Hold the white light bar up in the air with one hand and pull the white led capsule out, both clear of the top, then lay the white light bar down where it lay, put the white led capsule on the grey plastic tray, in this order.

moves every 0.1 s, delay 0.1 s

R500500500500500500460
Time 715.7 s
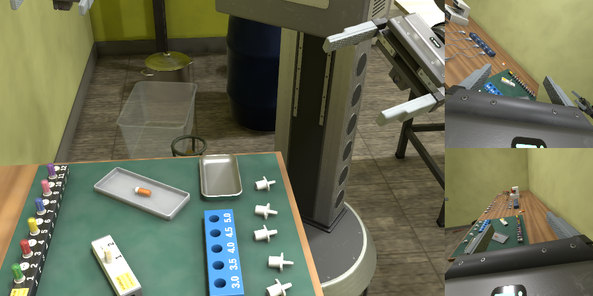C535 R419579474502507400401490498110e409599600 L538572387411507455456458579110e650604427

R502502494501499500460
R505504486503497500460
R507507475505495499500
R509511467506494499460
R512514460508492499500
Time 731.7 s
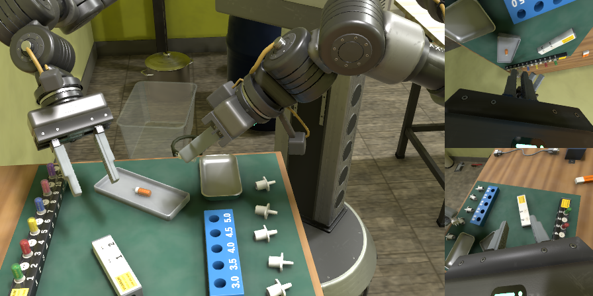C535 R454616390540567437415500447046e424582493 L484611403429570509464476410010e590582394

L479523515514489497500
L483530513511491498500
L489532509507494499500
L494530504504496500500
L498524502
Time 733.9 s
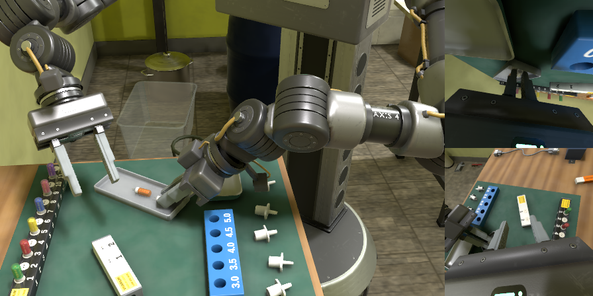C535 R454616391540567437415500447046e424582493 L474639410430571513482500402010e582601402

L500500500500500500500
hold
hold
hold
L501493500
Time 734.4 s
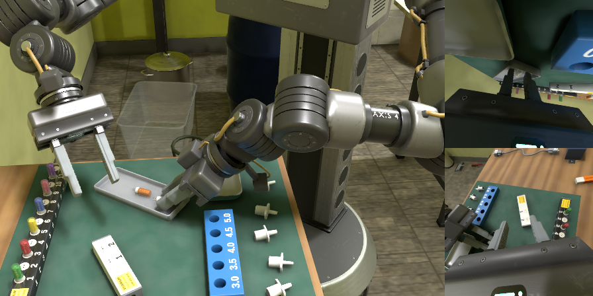C535 R454616390540567437415500447046e424582493 L474639410431571513482500402021e582601402

L502486500
L503478499
L506472499
L510465498
L514461498
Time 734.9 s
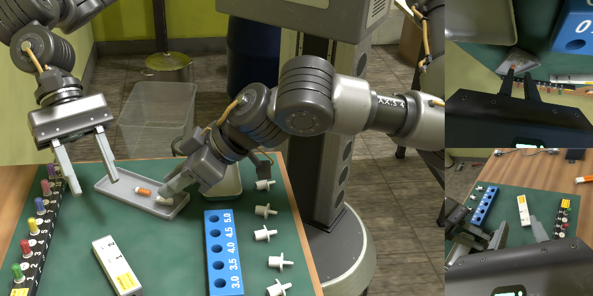C535 R454616390540567437415500447046e424582493 L475631410430571513482500402021e582596400

L517460497
L517461496e510473490
L515467497e512470490
L512473498e513470491
L509480499e510478494
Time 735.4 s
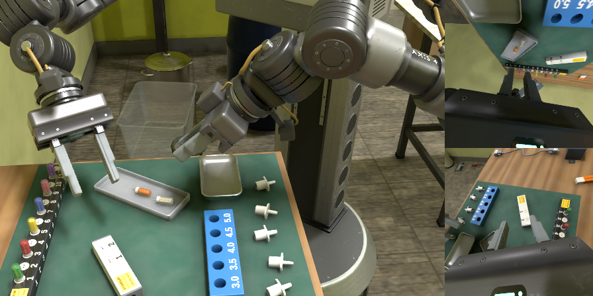C535 R454616390540567437415500447046e424582493 L483611408430571513482500402021e587583395

L506486499e505488497
L503493499e501496499
L501498500
hold
hold
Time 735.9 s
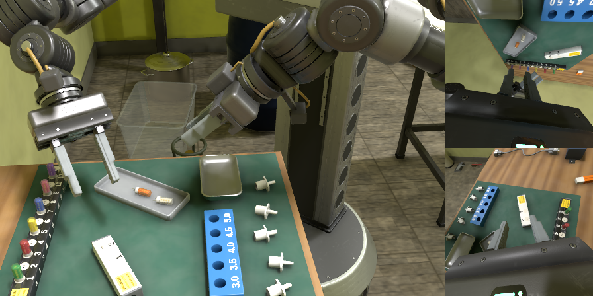C535 R454616390540567437415500447046e424582493 L486605408430571513482500402021e590577393

hold
L500500500
hold
hold
hold
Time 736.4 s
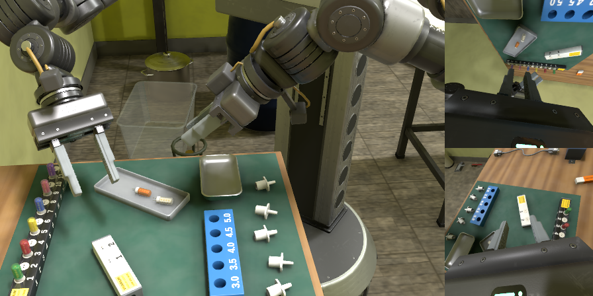C535 R454616390540567437415500447046e424582493 L486605408430571513482500402021e590577393

hold
hold
hold
hold
hold
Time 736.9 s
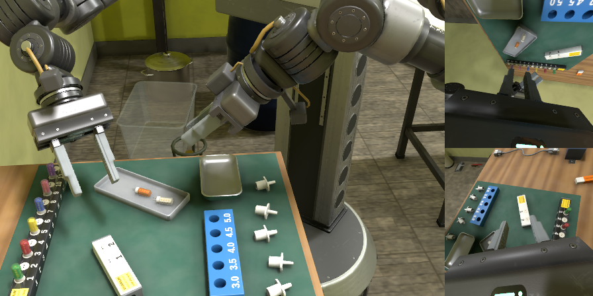C535 R454616390540567437415500447046e424582493 L486605408430571513482500402021e590577393

done
